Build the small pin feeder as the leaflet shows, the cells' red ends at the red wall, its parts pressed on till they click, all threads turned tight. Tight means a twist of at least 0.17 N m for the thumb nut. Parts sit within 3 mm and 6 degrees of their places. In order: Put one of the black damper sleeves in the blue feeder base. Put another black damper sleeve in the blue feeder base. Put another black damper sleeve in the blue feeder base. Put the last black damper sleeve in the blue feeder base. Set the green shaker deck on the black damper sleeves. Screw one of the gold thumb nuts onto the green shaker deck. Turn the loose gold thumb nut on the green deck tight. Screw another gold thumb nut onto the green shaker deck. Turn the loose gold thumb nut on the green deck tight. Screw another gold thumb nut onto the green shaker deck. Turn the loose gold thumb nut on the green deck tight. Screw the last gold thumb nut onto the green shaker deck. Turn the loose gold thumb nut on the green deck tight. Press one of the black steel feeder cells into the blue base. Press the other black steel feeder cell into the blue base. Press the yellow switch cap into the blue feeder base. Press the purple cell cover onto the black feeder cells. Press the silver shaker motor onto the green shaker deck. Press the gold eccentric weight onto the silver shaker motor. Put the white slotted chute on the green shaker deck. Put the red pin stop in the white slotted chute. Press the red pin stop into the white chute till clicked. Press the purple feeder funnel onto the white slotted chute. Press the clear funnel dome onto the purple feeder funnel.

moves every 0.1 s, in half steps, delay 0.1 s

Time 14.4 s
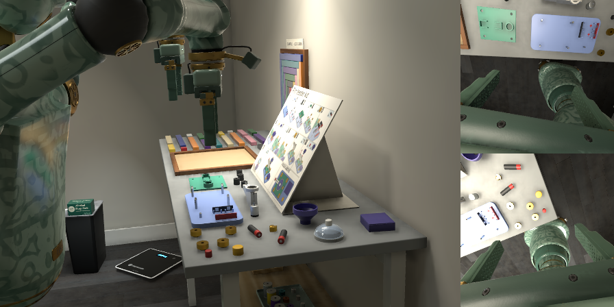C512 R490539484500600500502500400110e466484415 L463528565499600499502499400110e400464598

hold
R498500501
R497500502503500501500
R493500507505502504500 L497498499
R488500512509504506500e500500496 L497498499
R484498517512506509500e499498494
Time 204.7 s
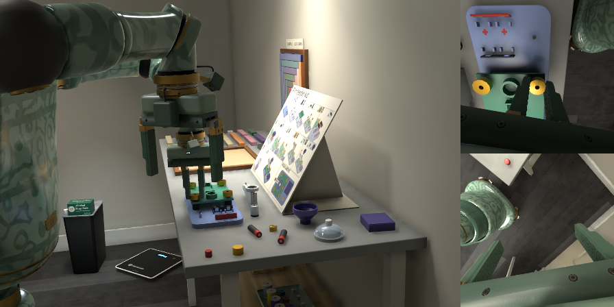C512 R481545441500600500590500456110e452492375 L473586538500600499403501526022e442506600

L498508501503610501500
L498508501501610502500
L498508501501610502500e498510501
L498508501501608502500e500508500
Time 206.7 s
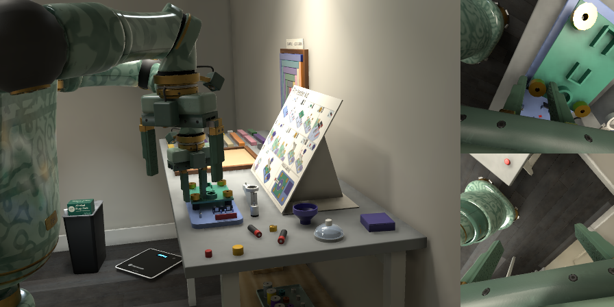C512 R482545441500600500590500456110e452492375 L473588538499600500590501545028e441513600

L498498501500494500500
L500498500500482500500
L500498500499460498500
L500496500499434498500e502486499
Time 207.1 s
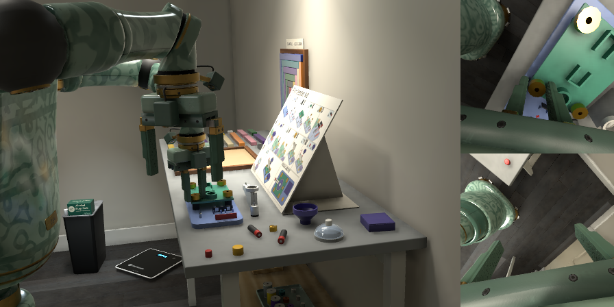C512 R481545441500600500590500456110e452492375 L473587538500600500582500558028e441512600

L497494499500418500500
L499494498500412500500
L499496498500430500500
L498498501500466500500
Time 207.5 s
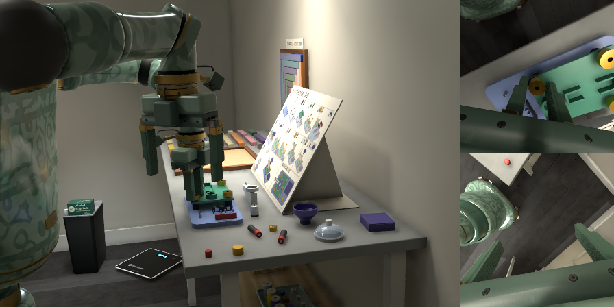C512 R481545441500600500590500456110e452492375 L473586538499600500535500594028e441509600

hold
hold
hold
L500500500500500500472
hold
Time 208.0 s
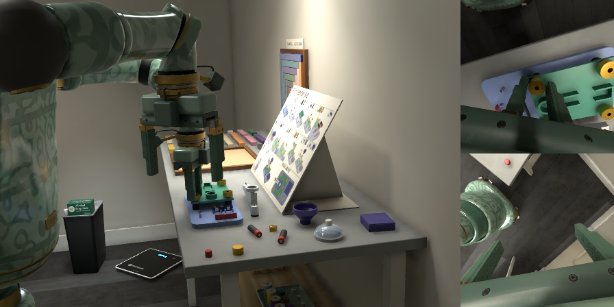C512 R481545441500600500590500456110e452492375 L473586538499600500532500595024e441509600

hold
hold
L500498500500508500500
L500498500500520500500
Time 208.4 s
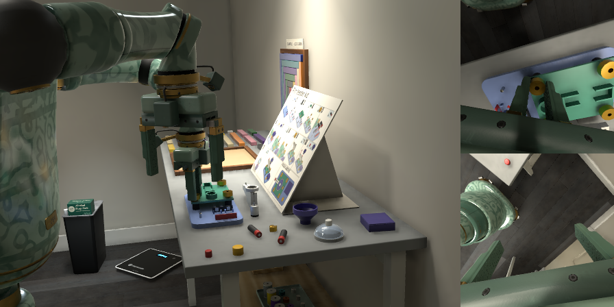C512 R481545441500600500590500456110e452492375 L473586538499600500534500594022e441510600

L500500500500534500500
L500502500500550500500
L500504500500560500500
L500506500500562500500
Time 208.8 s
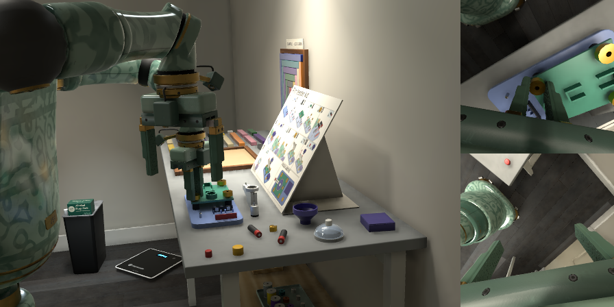C512 R481545441500600500590500456110e452492375 L473586538499600500561501579022e441511600

L498508501500562500500
L498508501500564500500
L498508501500552500500
L498506501500526500500
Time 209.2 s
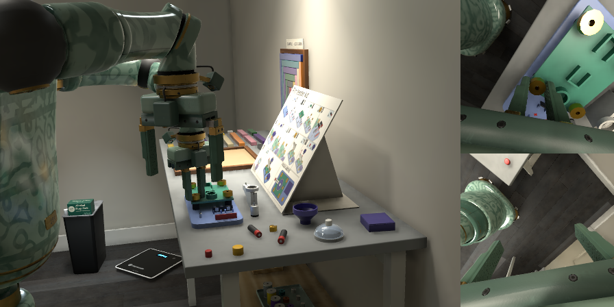C512 R481545441500600500590500456110e452492375 L474587538500600499588501547024e440512601

hold
hold
L498506501501502502510
L498506501501502502505
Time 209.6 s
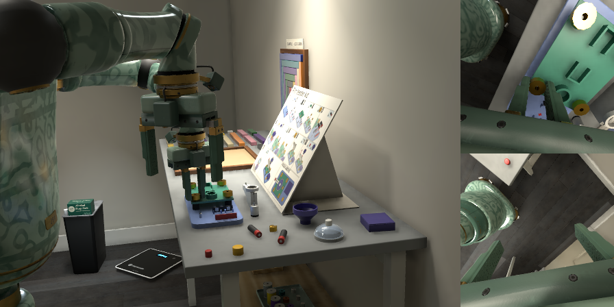C512 R481545441500600500590500456110e452492375 L474587538499600500589501545032e441512600

hold
hold
L497488499
L499472498
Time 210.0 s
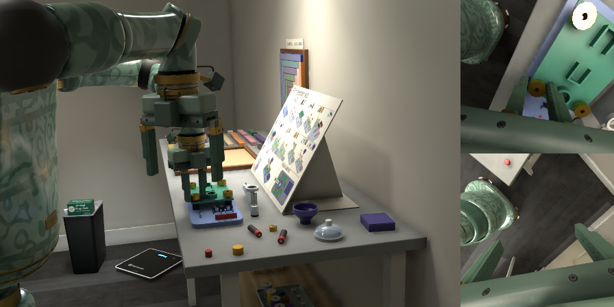C512 R481545441500600500590500456110e452492375 L473587538499600500590501544029e441512600

L508464490499480498500e510470494
L521466478499446498500e524470481
L532478469500420500500
L538492463500408500500
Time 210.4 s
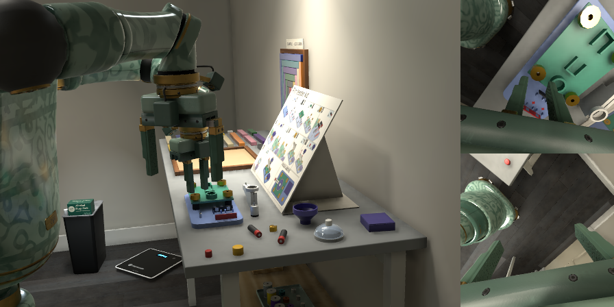C512 R481545441500600500590500456110e452492375 L478580534500600500569501573029e445507597

L542500461500402500500
L542502461500402500500
L540504462499402498500
L540504462499400498500e534484451
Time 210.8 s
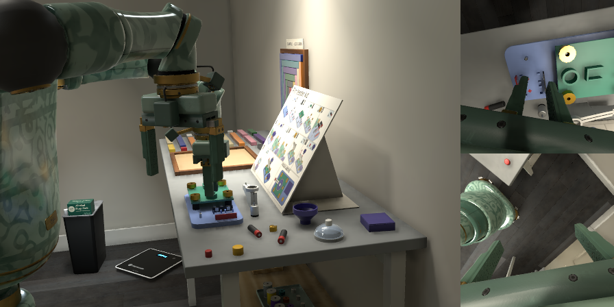C512 R481545441500600500590500456110e452492375 L487581526499600500502500600029e453505587

L542502461499400498500e532482450
L542502461499402498500e530484449
L539504460500402500500
L540502462500402500500
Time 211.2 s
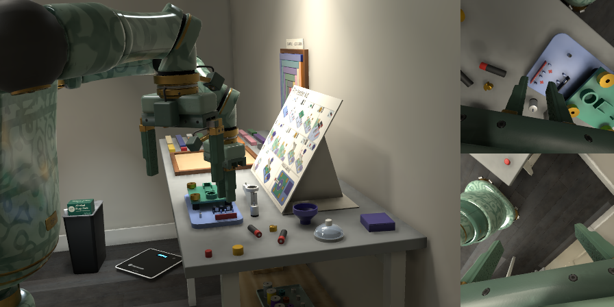C512 R481545441500600500590500456110e452492375 L496582517500600500433500574029e460501575

L540502462499402498500
L540502462499400498500
L538506463499402498500
L535514465500408500500e514496442
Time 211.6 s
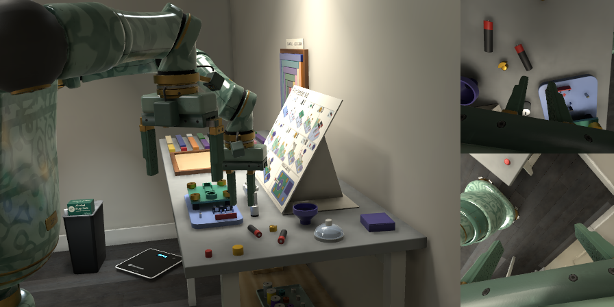C512 R481545441500600500590500456110e452492375 L504583509500600500400500508029e464500563

L527516472500422500500e511498449
L519512481499444498500
L511508491499468498500
L504504495500486500500
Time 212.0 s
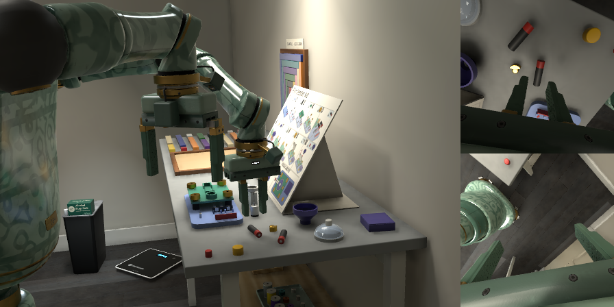C512 R481545441500600500590500456110e452492375 L509586504500600500407500464029e466501554

hold
hold
hold
L496508500499500498503
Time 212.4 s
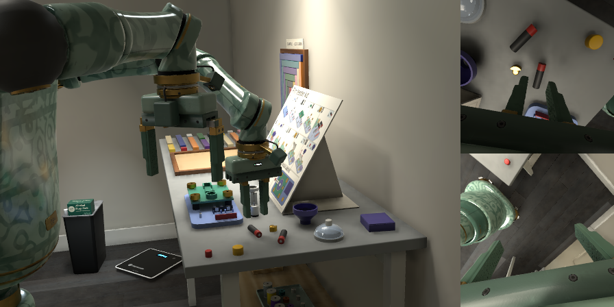C512 R481545441500600500590500456110e452492375 L509587504500600500407500463029e466501554

L495520499
L495534499
L497538499
L498534501
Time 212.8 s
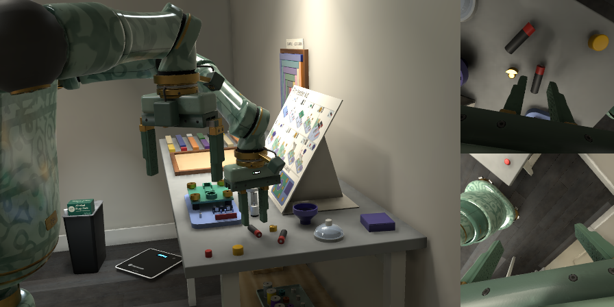C512 R481545441500600500590500456110e452492375 L508593503500600500407500463032e466505553

L498524501
L497512499
L500502500
hold
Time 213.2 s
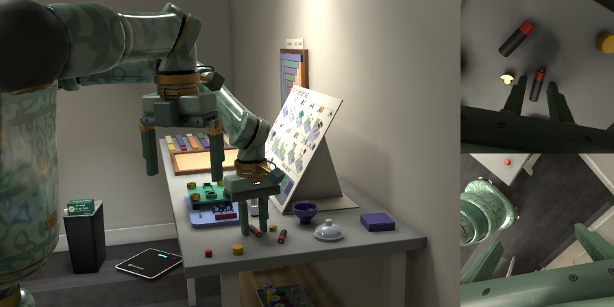C512 R481545441500600500590500456110e452492375 L508597503501600500407500463032e466508553

hold
L499498498500500500468
hold
hold
hold
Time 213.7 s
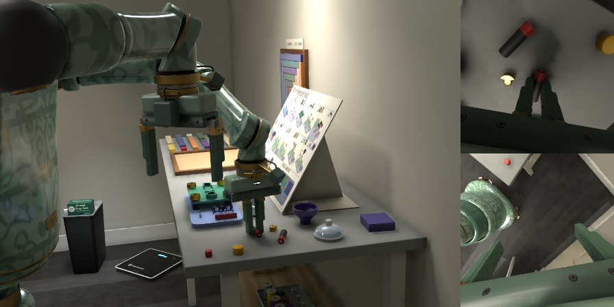C512 R481545441500600500590500456110e452492375 L508596503501600500407500463013e466508553

L498496501
L498482501
L496466505500502500500
L481454519500506500500e494458529
L462450537500510500500
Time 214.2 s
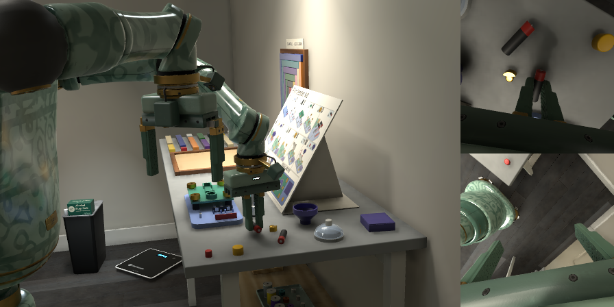C512 R482545441500600500590500456110e452492375 L508592504501600500407501464013e466502556

L444458553501514502500
L435470563501516502500
L435482563501518502500
L439490558501516502500
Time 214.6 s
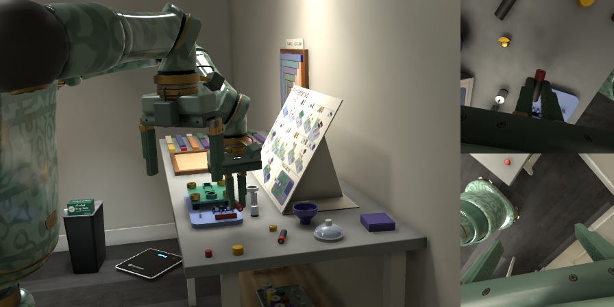C512 R481545441500600500590500456110e452492375 L496584516501600500403501474013e460494573

L454504544501512502500
L471514529501508502500
L485512514
hold
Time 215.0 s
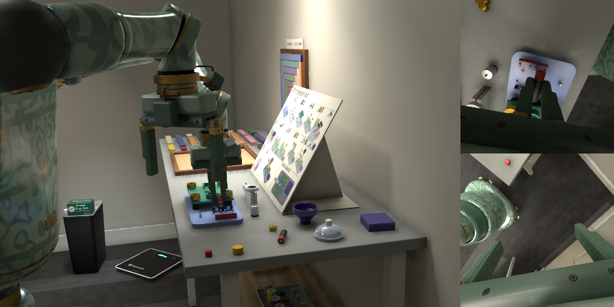C512 R481545441500600500590500456110e452492375 L488585525500600500402500482013e456494580

hold
L501514502
L502528503
L501528502
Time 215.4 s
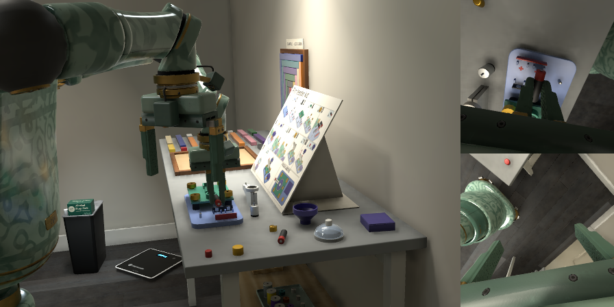C512 R481545441500600500590500456110e452492375 L488587525500600500402500482013e457496580

L497520499
hold
L500502500
hold
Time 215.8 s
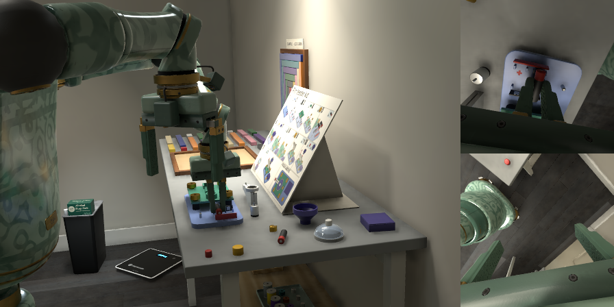C512 R481545441500600500590500456110e452492375 L488591525500600500402500482013e457498580

hold
L498508501
L498520501e505508492
L498526501
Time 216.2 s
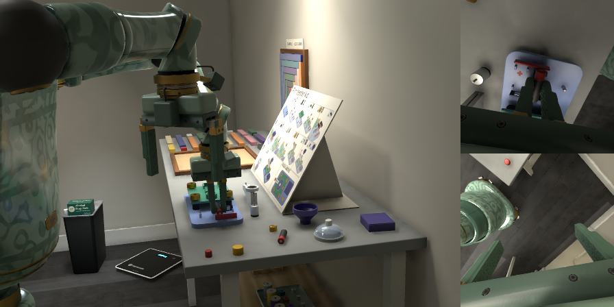C512 R481545441500600500590500456110e452492375 L488592525500600500402500482013e458499579

L498528501
L498524501
hold
hold
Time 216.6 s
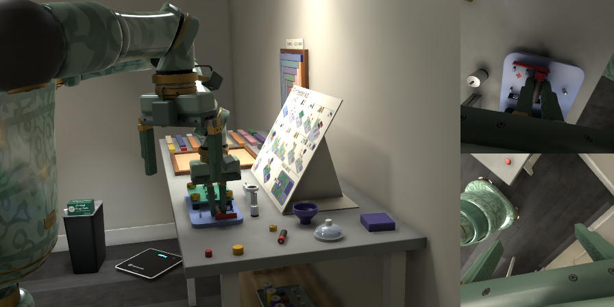C512 R481545441500600500590500456110e452492375 L488593525501600500402501482013e458499579

hold
L498518501
L498510501
L498504501
L498498501
